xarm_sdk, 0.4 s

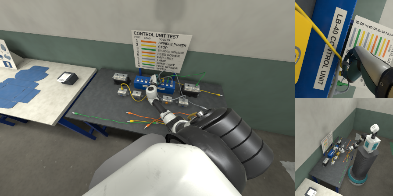R 522 -480 110, 7 -94 -33, 99 2 15, 1, tips 13 36 105, 18 58 108, 7 45 62, -10 43 56, -22 42 51. Base. Head -33 55. Camera 52 -42 730, 48 -31 -82, -54 -84 0
arm.set_servo_cartesian([522.3, -480.4, 110.2, 155.4, 68.9, 68.1])
arm.set_gripper_position(12)
arm.move_thumb(13.0, 35.6, 105.2)
arm.move_index(18.3, 58.4, 107.9)
arm.move_middle(6.5, 45.5, 62.3)
arm.move_ring(-9.7, 43.0, 55.9)
arm.move_little(-22.0, 42.3, 50.9)
base.move(0.0, 0.0, 0.0)
head.move(-33.0, 55.0)

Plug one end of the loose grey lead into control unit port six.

arm.set_servo_cartesian([518.4, -480.8, 93.1, 149.0, 68.3, 61.9])
arm.set_gripper_position(0)
arm.move_thumb(20.8, 58.3, 91.0)
arm.move_index(23.7, 35.8, 91.7)
arm.move_middle(6.5, 45.4, 62.4)
arm.move_ring(-9.8, 42.9, 55.9)
arm.move_little(-22.3, 42.3, 50.9)
base.move(-0.1, 0.0, 0.0)
